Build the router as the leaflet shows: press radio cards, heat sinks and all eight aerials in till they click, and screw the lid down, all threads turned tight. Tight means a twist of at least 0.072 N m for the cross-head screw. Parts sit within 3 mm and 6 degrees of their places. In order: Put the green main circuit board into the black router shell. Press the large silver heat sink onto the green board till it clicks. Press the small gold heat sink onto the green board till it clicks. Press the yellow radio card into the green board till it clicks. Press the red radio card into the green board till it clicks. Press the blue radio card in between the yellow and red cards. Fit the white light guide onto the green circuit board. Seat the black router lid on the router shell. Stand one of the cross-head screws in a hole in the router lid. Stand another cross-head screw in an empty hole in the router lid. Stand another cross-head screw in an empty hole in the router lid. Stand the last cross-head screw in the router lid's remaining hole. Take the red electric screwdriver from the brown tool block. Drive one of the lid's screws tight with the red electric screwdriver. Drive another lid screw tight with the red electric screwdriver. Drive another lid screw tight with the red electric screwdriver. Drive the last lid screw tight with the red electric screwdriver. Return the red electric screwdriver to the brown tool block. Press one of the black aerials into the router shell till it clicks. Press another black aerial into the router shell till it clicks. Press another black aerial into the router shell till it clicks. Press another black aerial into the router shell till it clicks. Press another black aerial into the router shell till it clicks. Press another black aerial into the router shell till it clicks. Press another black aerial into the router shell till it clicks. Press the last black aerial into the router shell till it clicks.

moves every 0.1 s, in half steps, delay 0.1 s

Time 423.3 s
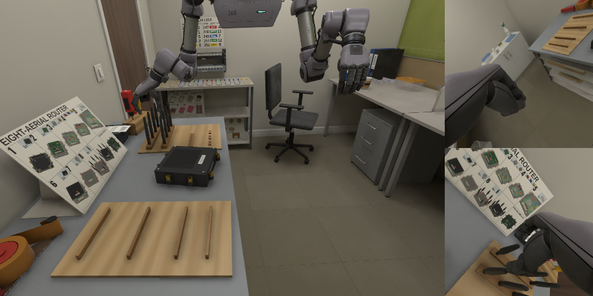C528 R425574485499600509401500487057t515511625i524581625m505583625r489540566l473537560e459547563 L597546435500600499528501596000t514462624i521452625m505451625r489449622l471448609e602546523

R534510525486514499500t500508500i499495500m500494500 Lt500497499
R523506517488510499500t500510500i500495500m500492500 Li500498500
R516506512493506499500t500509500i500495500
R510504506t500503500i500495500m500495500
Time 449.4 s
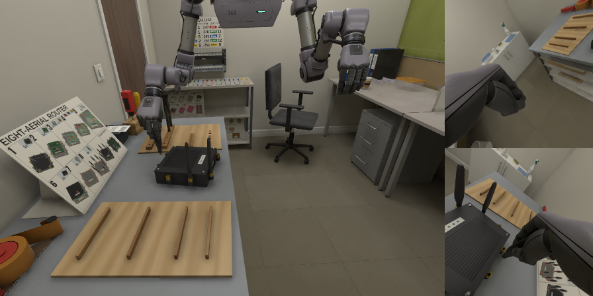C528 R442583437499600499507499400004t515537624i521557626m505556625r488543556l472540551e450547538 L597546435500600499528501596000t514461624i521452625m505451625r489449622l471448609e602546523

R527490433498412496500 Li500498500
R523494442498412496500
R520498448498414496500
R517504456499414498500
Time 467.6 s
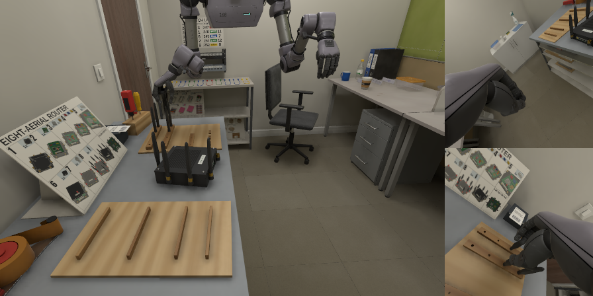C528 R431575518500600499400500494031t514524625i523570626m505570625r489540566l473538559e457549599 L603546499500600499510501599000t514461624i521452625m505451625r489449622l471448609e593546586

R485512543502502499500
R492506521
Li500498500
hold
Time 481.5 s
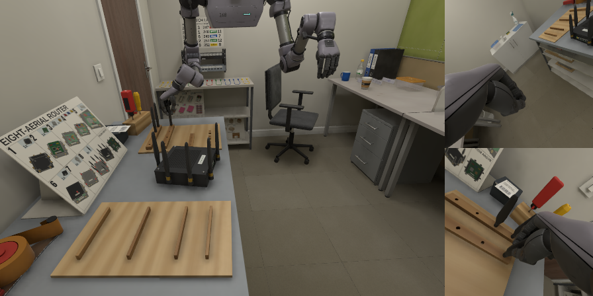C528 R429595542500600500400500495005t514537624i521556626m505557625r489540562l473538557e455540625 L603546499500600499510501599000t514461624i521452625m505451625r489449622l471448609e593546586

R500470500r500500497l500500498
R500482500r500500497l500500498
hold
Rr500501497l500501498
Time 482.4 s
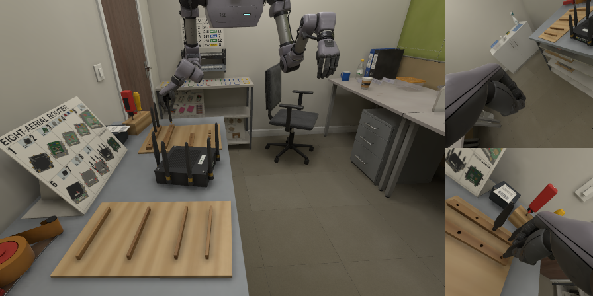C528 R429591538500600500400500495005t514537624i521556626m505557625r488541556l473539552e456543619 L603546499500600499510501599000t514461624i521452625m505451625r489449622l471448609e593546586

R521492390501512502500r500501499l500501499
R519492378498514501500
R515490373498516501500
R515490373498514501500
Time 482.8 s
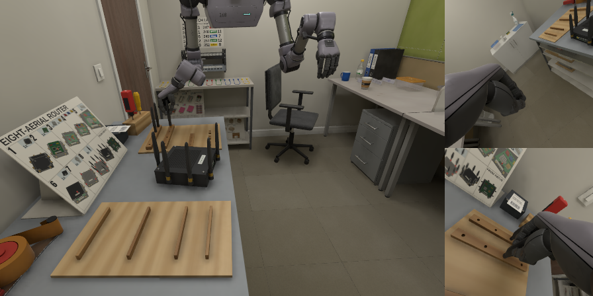C528 R433589514499600500400499505005t514537624i521556626m505557625r488543555l472540551e461550590 L603546499500600499510501599000t514461624i521452625m505451625r489449622l471448609e592546586

R516490370498512501500
R518490370498512501500
R519490374498510501500
R519492374498508501500 Li500498500
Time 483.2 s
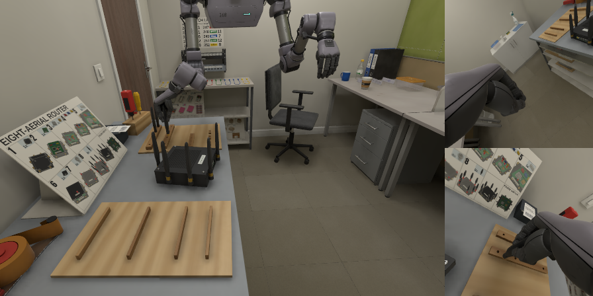C528 R437587485499600499401499515005t514537624i521556626m505557625r488543555l472540551e465546560 L603546499500600499510501599000t514461624i521452625m505451625r489449622l471448609e592546586

R520492375498506501500
R520494388498504501500
R519498410498504501500
R512506446
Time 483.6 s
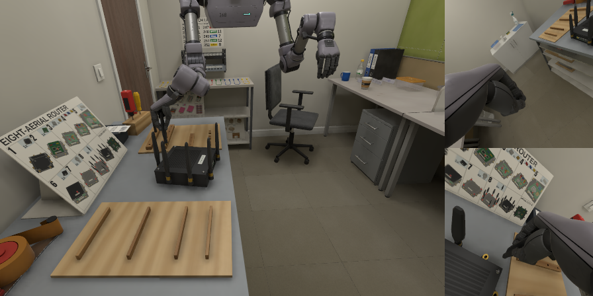C528 R441585459498600499402498519005t514537624i521556626m505557625r488543555l472540551e470533534 L603546498500600499510501599000t514461624i521452625m505451625r489449622l471448609e592546586

R506510475
R502510493t508534482i498479490
hold
hold
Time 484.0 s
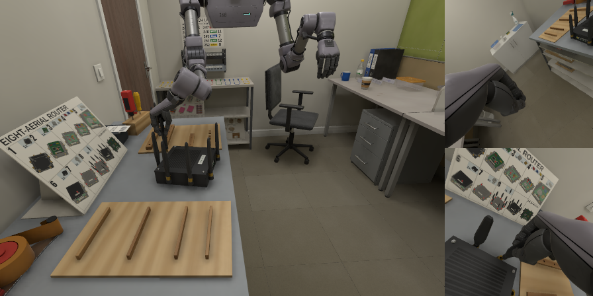C528 R442587454498600498402498520005t514537624i521556626m505557625r488543555l472540551e470530531 L603546499500600499510501599000t514461624i521452625m505451625r489449622l471448609e593546586

hold
R499514498501502504500
R499526496500502506500
R501526496499500504500
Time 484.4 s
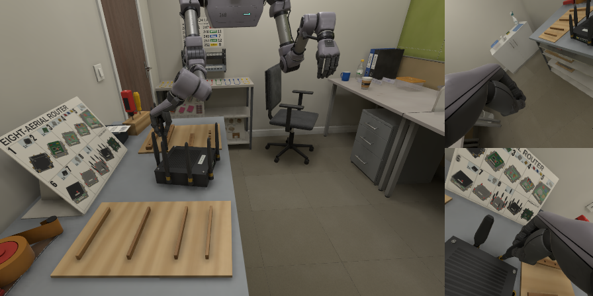C528 R442589453496600499402496521004t515537624i521556626m505557625r488543555l472540551e471529529 L603546499500600499510501599000t514461624i521452625m505451625r489449622l471448609e593546586

R500524500
R501520504
R502518506
R504524511
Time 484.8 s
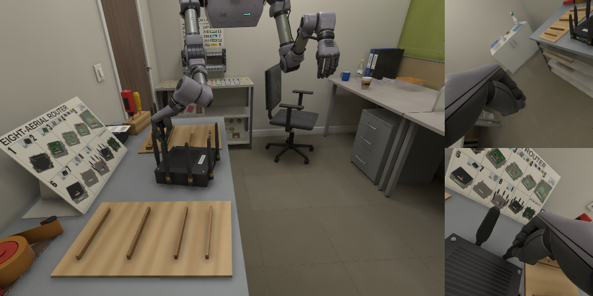C528 R442593453494600498402495520004t515537624i521556626m505557625r488543555l472540551e471528528 L602546498500600499510501599000t514461624i521452625m505451625r489449622l471448609e593546586

R505528515
Rt505534483i498479491m500485492
R504526513
hold
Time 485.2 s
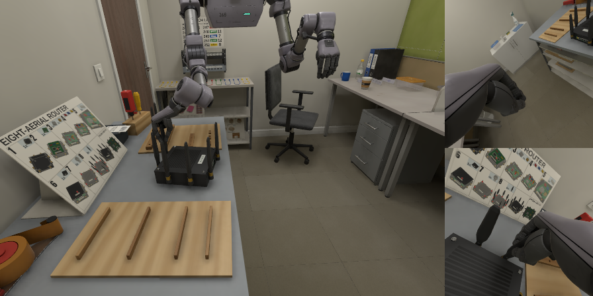C528 R442593453494600497402495521004t514538624i521557626m505557624r488543555l472540551e472528529 L602546498500600499510501599000t514461624i521452625m505451625r489449622l471448609e593546586

hold
R502514506
R500504500t504526488i499484493m500488494
R498502501t501510497i500495498m500496498
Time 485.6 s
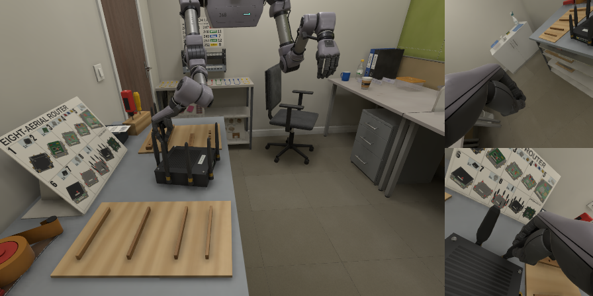C528 R442593453495600498402495520004t514537624i521556626m505557624r488543555l472540551e471528528 L603546499500600499510501599000t514461624i521452625m505451625r489449622l471448609e593546586

Rt501500500i500501500m500501500
Rt500500499
Ri500501500m500501500
Rt500500499i500501500m500501500
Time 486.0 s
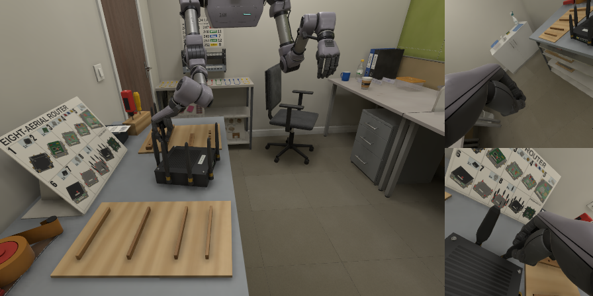C528 R442593453495600498402495520009t514535623i521558626m505558625r488543555l472540551e471528528 L603546499500600499510501599000t514461624i521452625m505451625r489449622l471448609e593546586

Rt500498500i500503500m500503500
Rt501494500i501508499m500507500r500499503l500499502
Rt501493501i501507499r500499505l500499504
Rt501495501i500504500m500504501r500499505l500499505
R499496498t501499501i500501500m500500501r500499506l500499505
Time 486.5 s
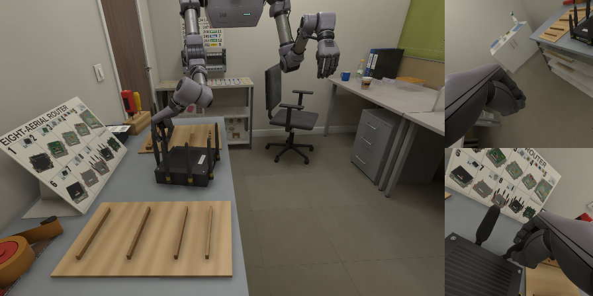C528 R442593453495600498402495520021t514529624i522565625m505565625r488542559l473539553e471528528 L603546499500600499510501599000t514461624i521452625m505451625r489449622l471448609e593546586

R500478500r500499505l500499504
R500456500i500499500r500499505l500499504
R500444500
R500438500t500499500i500501500m500502500
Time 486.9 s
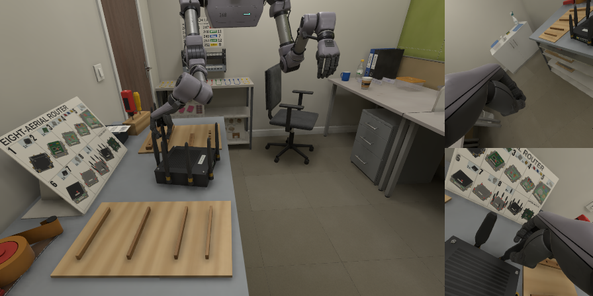C528 R442587453495600498402495520021t515529625i522565626m505564625r489540565l473538559e471529530 L603546499500600499510501599000t514461624i521452625m505451625r489449622l471448609e593546586

R499434503t500498500i500502500
R497434509502498499500t500499500i500501500m500501500
R489450529502496499500t500496500i500504500m500504500
R480466553502494499500t500496500 Li500498500
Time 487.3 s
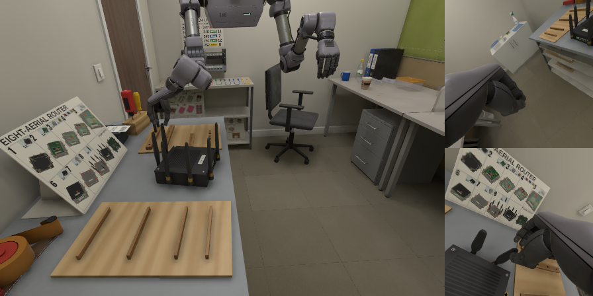C528 R442572454495600498402496519024t515527625i522566626m505566626r489540566l473538560e470532533 L603546499500600499510501599000t514461624i521452625m505451625r489449622l471448609e593546586

R470496582502492499500
R461520599501490497500
R456534609501490497500
R455540612502490499500
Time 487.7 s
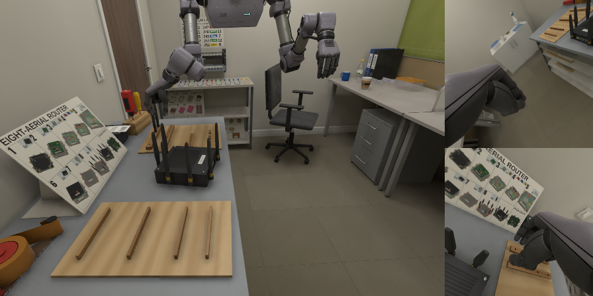C528 R434573473497600498401497513031t515524625i523570625m505570626r489540566l473538560e462544554 L603546499500600499510501599000t514461624i521452625m505451625r489449622l471448609e593546586

R455536612502490499500
R452528615501490497500
R449512614501490497500
R447494612501488497500
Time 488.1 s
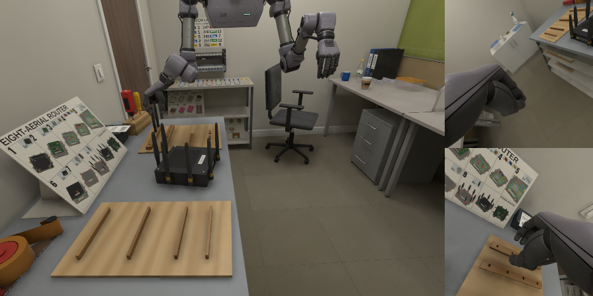C528 R424579499498600498400498505031t515524625i523570625m505570626r489540566l473538560e448549582 L603546499500600499510501599000t514461624i521452625m505451625r489449622l471448609e593546586

R451478600503488497500 Lt501497499
R455472587504490499500
R468486561502494499500
R480504540502496499500
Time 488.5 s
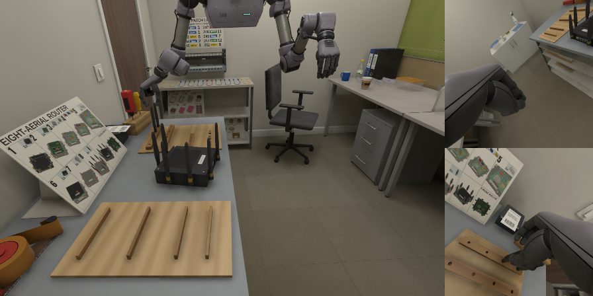C528 R414575519499600500400499496031t515524625i523570626m505570626r489540566l473538560e428541602 L602546499500600499510501599000t514462624i521452625m505451625r489449622l471448609e593546586

R490508520
hold
hold
hold
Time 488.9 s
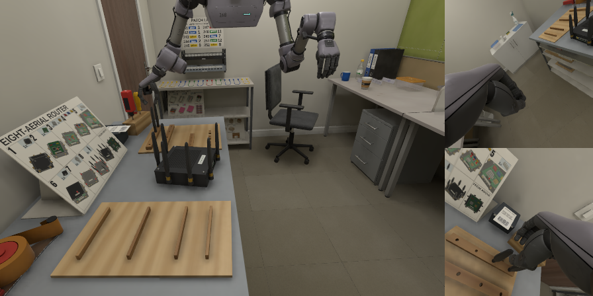C528 R412576523500600500400500495031t515524625i523570626m505570626r489540566l473538560e425539605 L603546499500600499510501599000t514462624i521452625m505451625r489449622l471448609e593546586

R499516498499500498500
R499536498t500502500i500499500m500499500
R500552500
R502564499t500503500i500498500m500498500
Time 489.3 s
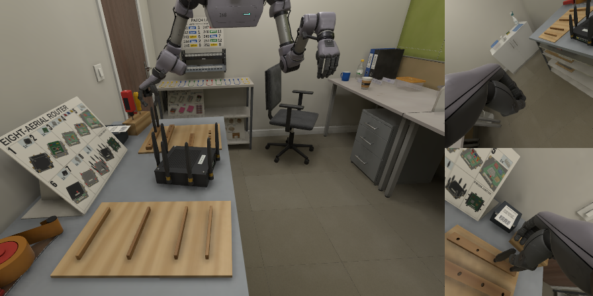C528 R412581523501600500400501495030t515524625i522569625m505569626r489540566l473538560e427540606 L602546499500600499510501599000t514462624i521452625m505451625r489449622l471448609e593546586

R502566499t500504499m500498499
R500562500t500509498i500496499m500496499r500500498l500500499
R500550500t500502500i500497500m500497500r500499500l500499500
R501534502t500505499i500497499m500497499r500500499l500500499
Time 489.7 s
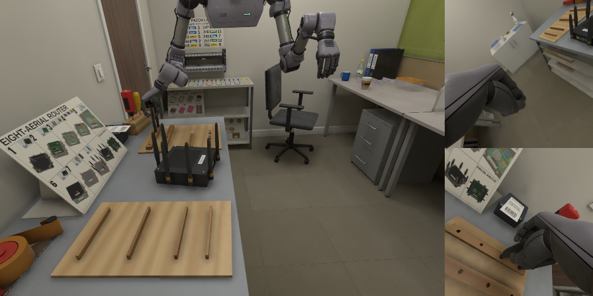C528 R412596523501600500400501495021t515531623i522566625m505566625r489540565l473538559e433542606 L603546499500600499510501599000t514462624i521452625m505451625r489449622l471448609e593546586

R500516500t500497501i500500501m500500501r500500501l500500501
Rt500501500i500497500m500497500
Rt500501501i500497501m500496501
Rt500503501i499494500m500495500
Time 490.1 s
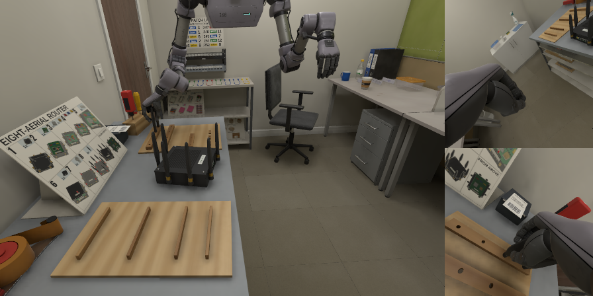C528 R412599523500600500400500495018t515531624i522564625m505564625r489540566l473538560e434543606 L603546499500600499510501599000t514462624i521452625m505451625r489449622l471448609e593546586

Rt500503500i499495500m500495500
Rt500505500i499493500m500495500
Rt500505500i499494500m500495500
Rt500501500i499493500m500495500
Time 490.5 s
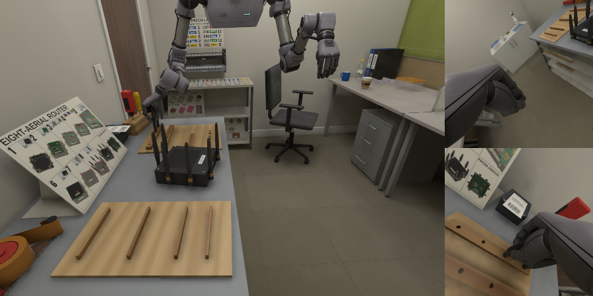C528 R412599523500600500400500495009t515534625i521558626m505558626r489540566l473538560e434543606 L603546499500600499510501599000t514462624i521452625m505451625r489449622l471448609e593546586

Rt501510497i500494498m500496498l500500499 Li500498500
Rt503524490i499488494m500490494r500500497l500500497
Rt505537482i499484491m500486491
R500498500t505536481i499482491m500485491r500500497
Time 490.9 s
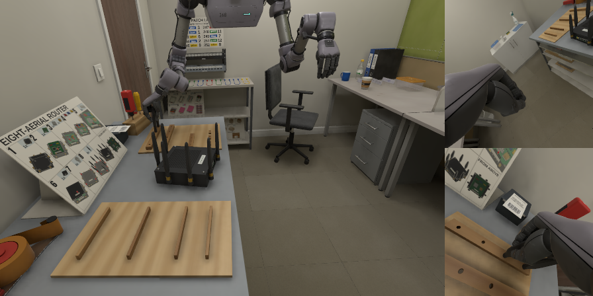C528 R412599523500600500400500495005t515535624i521556626m505555625r489540564l473538558e434543606 L603546499500600499510501599000t514462624i521452625m505451625r489449622l471448609e593546586

R500484500t505535482i498480491m500484491r500500497l500500498
R500470500t505534483l500500498
R500466500r500500497l500500498
R500470500r500500497l500500498
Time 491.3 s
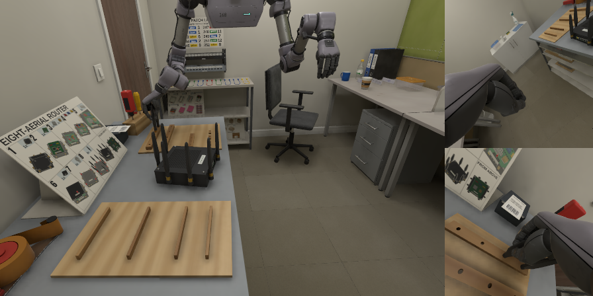C528 R412594523500600500400500495004t515537624i521556626m505556625r489540561l473538556e432542606 L603546499500600499510501599000t514462624i521452625m505451625r489449622l471448609e593546586

R500484500
Rr500501497l500501498
hold
hold
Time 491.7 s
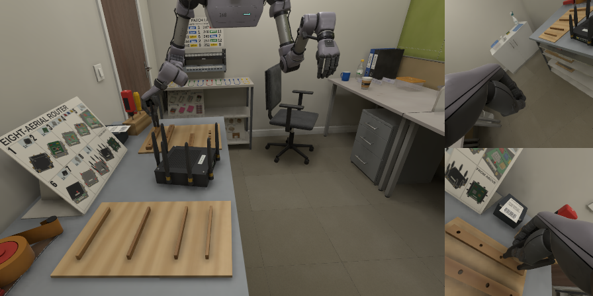C528 R412591523501600500400501495004t515537624i521556626m505556625r488541557l473538553e431542606 L603546499500600499510501599000t514462624i521452625m505451625r489449622l471448609e593546586

R515496489500486500500r500501499l500501498
R532494477500468500500
R546494468500448500500
R551492464500432500500
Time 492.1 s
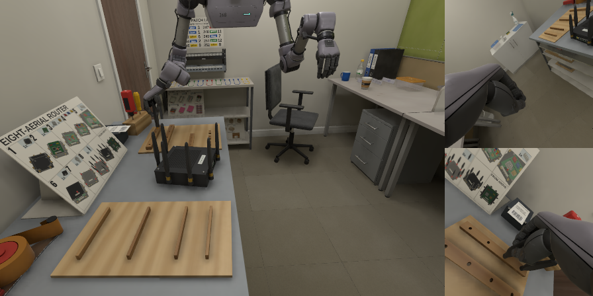C528 R418590518500600500404500472004t515537624i521556626m505556625r488542556l472539551e436543607 L603546499500600499510501599000t514462624i521452625m505451625r489449622l471448609e593546586

R557490462498420501500
R559490462497416499500
R561488457499414498500
R564488451499414498500
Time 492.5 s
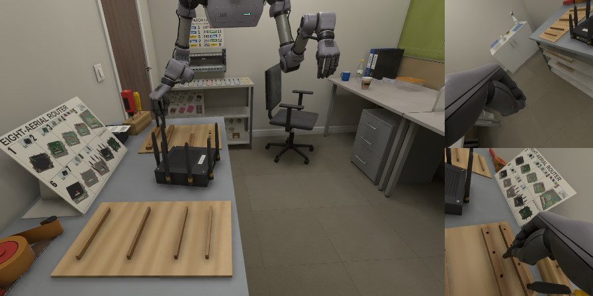C528 R431588510500600501438500422004t515537624i521556626m505556625r488542556l472539551e439543610 L603546499500600499510501599000t514462624i521452625m505451625r489449622l471448609e593546586

R568486446497414499500
R570486443497416499500
R572486438499416496500
R575486433499416496500
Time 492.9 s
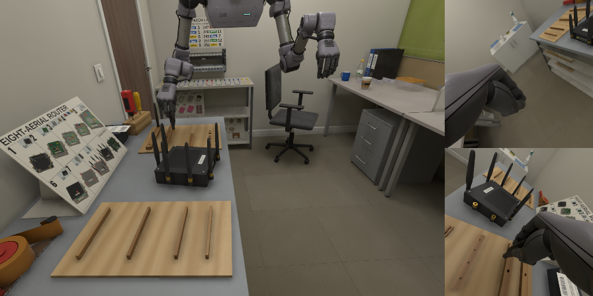C528 R446585497500600500498500400004t515537624i521556626m505556625r488542556l472539551e439545602 L603546499500600499510501599000t514462624i521452625m505451625r489449622l471448609e593546586

R576488431499414498500
R579488427499412498500
R577490428501414497500
R575494429501414497500
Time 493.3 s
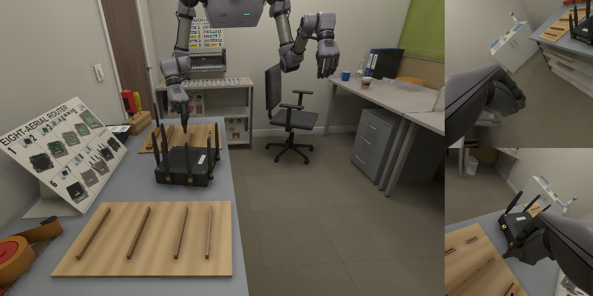C528 R463583482499600500558500419004t515537624i521556626m505556625r488542556l472539551e443548580 L603546499500600499510501599000t514462624i521452625m505451625r489449622l471448609e592546586

R572500430501412497500
R565504436501416497500
R553506449501426497500 Li500498500
R544508460499436498500
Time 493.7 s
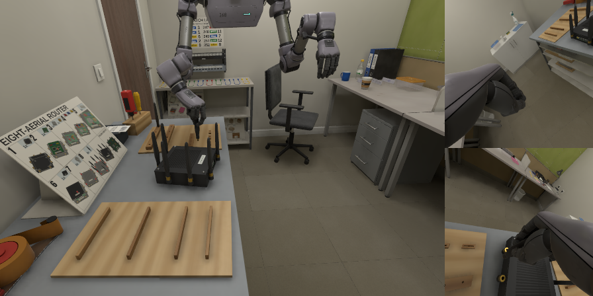C528 R477584468500600501595500469004t515537624i521556626m505556625r488542556l472539551e453543552 L603546499500600499510501599000t514462624i521452625m505451625r489449622l471448609e592546586

R526512477499458498500
R511514490499478498500
R501510497500490500500
hold
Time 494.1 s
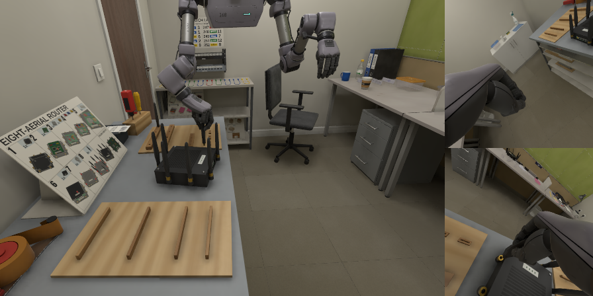C528 R480587465501600501600499490004t515537624i521556626m505556625r488542556l472539551e457539544 L602546499500600499510501599000t514462624i521452625m505451625r489449622l471448609e593546586

hold
R500500500
R500502500
R502514499500502500500
R503526501
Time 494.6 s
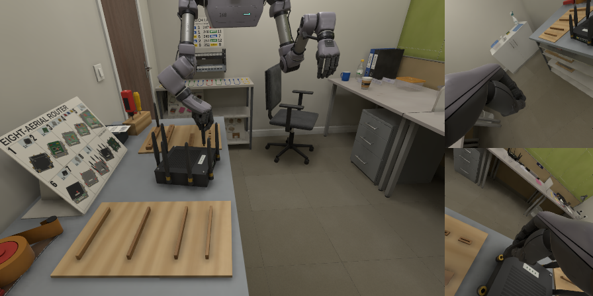C528 R481587465501600500599500490004t515537624i521556626m505556625r488542556l472539551e457539544 L603546499500600499510501599000t514462624i521452625m505451625r489449622l471448609e593546586

R503528501500502500500
R501522502
R499518503
R497516505
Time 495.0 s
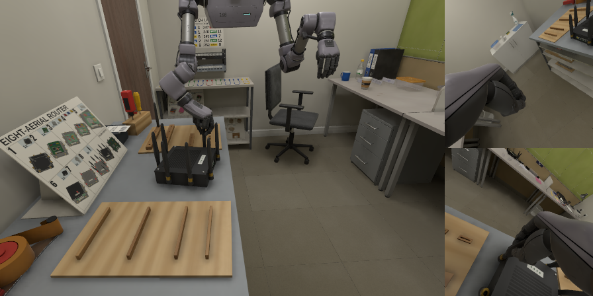C528 R481593465501600501599499489004t515537624i521556626m505556625r488542556l472539551e458539544 L603546499500600499510501599000t514462624i521452625m505451625r489449622l471448609e593546586

R499520509
R497524511
R497524511
hold
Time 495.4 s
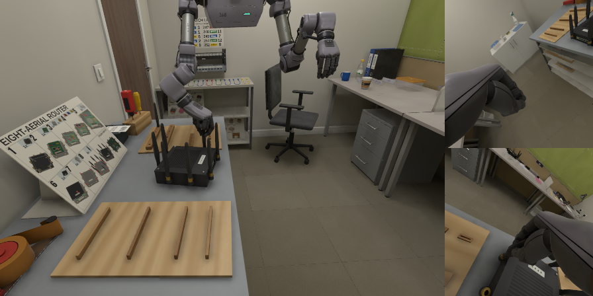C528 R481594465501600500599499489004t515537624i521556626m505555624r488542556l472539551e458540545 L602546498500600499510501599000t514462624i521452625m505451625r489449622l471448609e593546586

hold
R499512504
R502502499t503527489i499485494m500488494r500501500l500501500
R501502497502500499500t501509497i500495498m500496498
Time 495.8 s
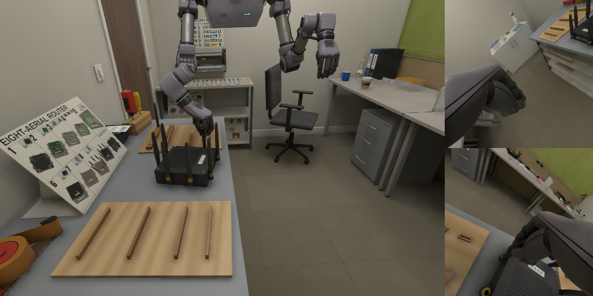C528 R481593465501600500599500489005t515536624i521556626m505555625r488542556l472540551e458540544 L602547499500600499510501599000t514462624i521452625m505451625r489449622l471448609e593546586

R501502497t500499500i500501500m500500499r500499500l500499500
Rm500501500r500499500l500499500
Ri500501500
Rt500500499i500501500m500501500
Rt500498500i500503500m500503500
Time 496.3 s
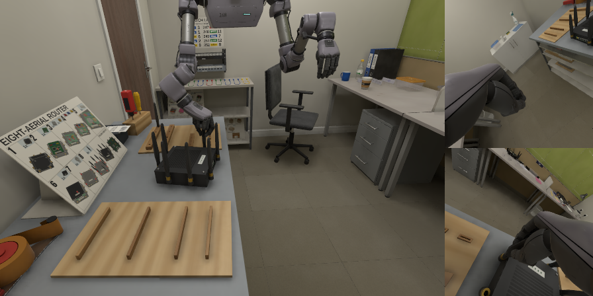C528 R481594465501600501599499489009t515534624i521558626m505557625r488542556l472539551e458539544 L603546499500600499510501599000t514462624i521452625m505451625r489449622l471448609e593546586

Rt500494500i501507500m500508500r500499503l500499502
Rt500493500r500499505l500499505
Rt500496500r500499507
Rt500499500r500499506l500499505
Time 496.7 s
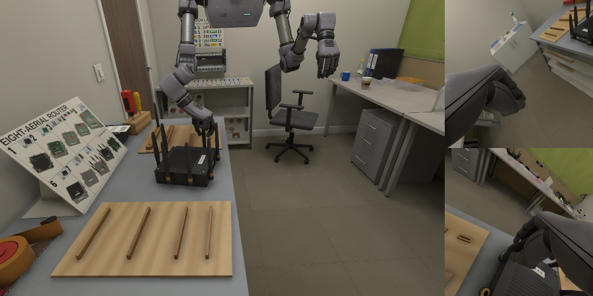C528 R481594465501600501599499489022t515527624i522565626m505565625r489540561l473538555e458539544 L603546499500600499510501599000t514462624i521452625m505451625r489449622l471448609e593546586

Rt500501500r500500505l500500504
R500496500r500500503l500500503
R500480500t500501500
R500460500
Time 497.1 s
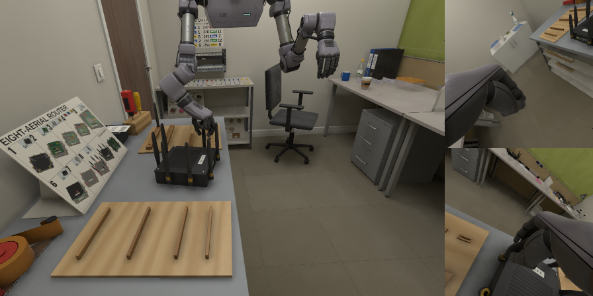C528 R481592465501600501599499489022t515528624i522565626m505565625r489540566l473538559e458539544 L603546499500600499510501599000t514462624i521452625m505451625r489449622l471448609e593546586

R500446500
R500438500t500499500i500501499m500501500
R497436503500506500500
R494436506500518500500t500498501i500502500m500502501
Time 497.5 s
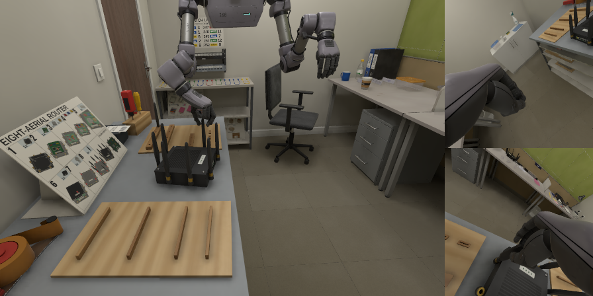C528 R481578465501600500599499487023t515528624i522566625m505566625r489540566l473538559e456540545 L603546499500600499510501599000t514462624i521452625m505451625r489449622l471448609e593546586

R481440519502540499500t500496500i500504500m500504500
R465444533502562499500m500504500
R449458549500576500500
R438472561500584500500
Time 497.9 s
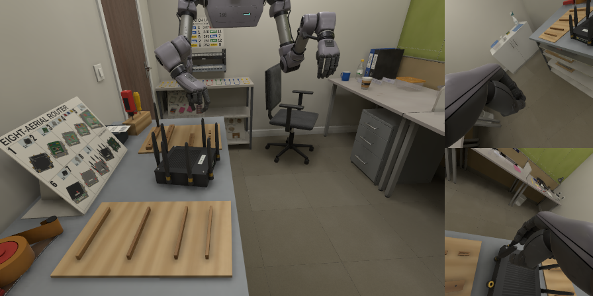C528 R473566472501600500585499447030t515524624i522569625m505570625r489540566l473538559e448544558 L603546498500600499510501599000t514462624i521452625m505451625r489449622l471448609e593546586

R430490568500584500500
R421500574500588500500
R417514580500586500500
R414524583501584502500
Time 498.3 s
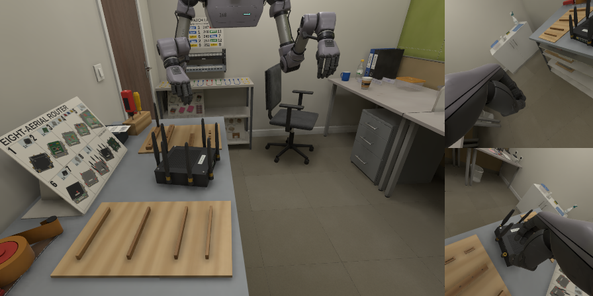C528 R457565488501600499535499406031t515524624i523570625m505570625r489540566l473538559e436546585 L603546499500600499510501599000t514462624i521452625m505451625r489449622l471448609e593546586

R414528583501582502500
R413532586501584502500
R416532585501584502500 Li500498500
R421530585501584502500
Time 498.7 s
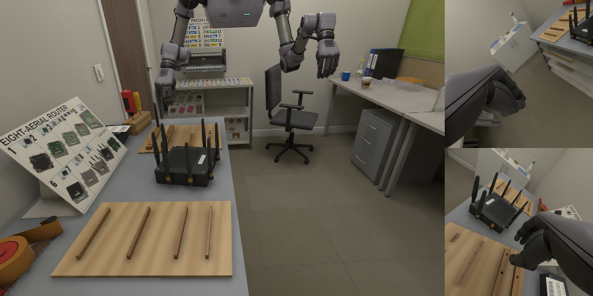C528 R439571506501600499473500404031t515524624i523570625m505570625r489540566l473538559e429540609 L602546499500600499510501599000t514462624i521452625m505451625r489449622l471448609e593546586

R425526586501586502500
R426520583501588502500
R434514581503588501500
R437510578503586503500
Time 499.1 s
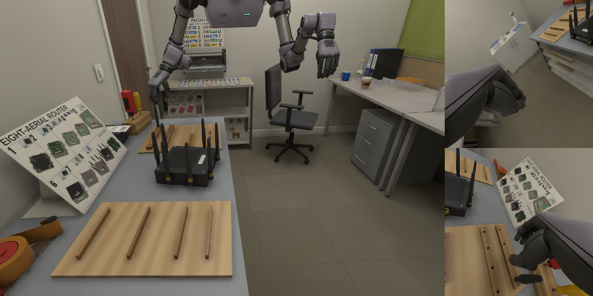C528 R423575524501600499420500440031t515524624i523570625m505570625r489540566l473538559e427534620 L603546499500600499510501599000t514462624i520452625m505451625r489449622l471448609e593546586

R444506573503582503500
R449502568503574503500
R460500551503554501500
R471502535503532501500
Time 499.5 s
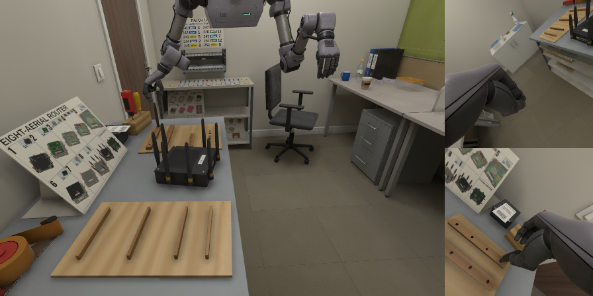C528 R413576538501600499401500488031t515524624i523570625m505570625r489540566l473538559e419529622 L603546499500600499510501599000t514462624i521452625m505451625r489449622l471448609e593546586

R485502520503516501500
hold
R500502500
hold
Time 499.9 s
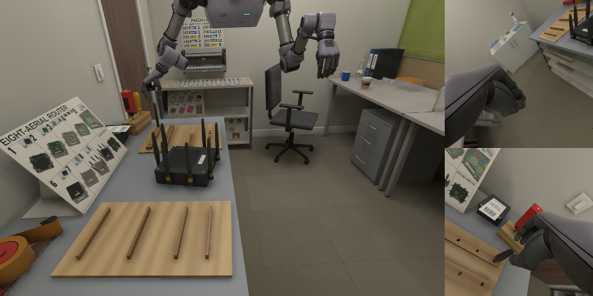C528 R411576540500600500400500495031t515524624i523570625m505570625r489540566l473538559e417528622 L603546499500600499510501599000t514462624i520452625m505451625r489449622l471448609e593546586

hold
hold
R498516501
R498536501t500501500i500499500m500499500
R501552502t500503500
